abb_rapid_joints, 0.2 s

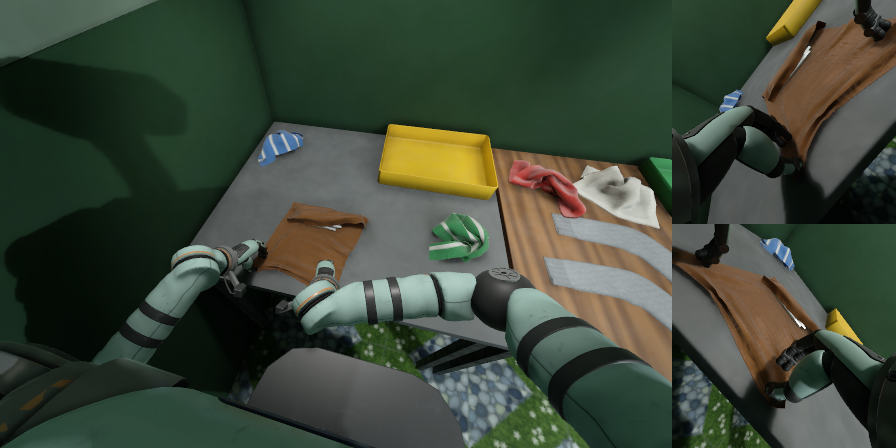R joints 63 4 -90 96 48 -112 138, 343 120 794, 9 1 -100, 99 14 9, 27, tips 12 19 104, 18 59 106, 4 59 105. L joints -14 34 -2 126 44 -68 29, 355 310 794, 9 -1 -100, -99 14 -9, 27, tips 13 -19 105, 18 -59 105, 4 -59 105. Torso joints 265. Base. Head 14 49. Camera 118 21 1382, 56 16 -81, 25 -97 -2
T_ROB_R: MoveAbsJ [62.6,4.3,-90.3,96.2,48.2,-112.2,138.3], vmax, fine, tool0;
T_ROB_R: g_MoveTo 27.4;
T_ROB_R: Set_thumb [12.2,19.1,104.3];
T_ROB_R: Set_index [17.5,59.1,105.6];
T_ROB_R: Set_middle [3.6,59.0,105.2];
T_ROB_L: MoveAbsJ [-14.4,33.6,-2.0,125.7,44.0,-68.0,28.5], vmax, fine, tool0;
T_ROB_L: g_MoveTo 26.6;
T_ROB_L: Set_thumb [12.7,-19.4,104.5];
T_ROB_L: Set_index [17.9,-58.5,105.2];
T_ROB_L: Set_middle [3.5,-58.6,105.5];
Set_torso [265.0];
Set_base [0.0,0.0,0.0];
Set_head [14.3,48.6];

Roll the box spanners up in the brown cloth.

T_ROB_R: MoveAbsJ [63.1,4.9,-88.0,95.1,52.4,-109.5,134.5], vmax, fine, tool0;
T_ROB_R: g_MoveTo 31.5;
T_ROB_R: Set_thumb [12.0,14.8,104.8];
T_ROB_R: Set_middle [3.6,59.1,105.2];
T_ROB_L: MoveAbsJ [-11.1,34.7,-3.0,124.8,47.7,-75.8,32.5], vmax, fine, tool0;
T_ROB_L: g_MoveTo 33.4;
T_ROB_L: Set_thumb [12.6,-12.2,105.3];
T_ROB_L: Set_index [17.9,-58.6,105.2];
T_ROB_L: Set_middle [3.2,-58.3,104.6];
Set_base [-0.1,0.0,0.0];
Set_head [14.2,48.6];
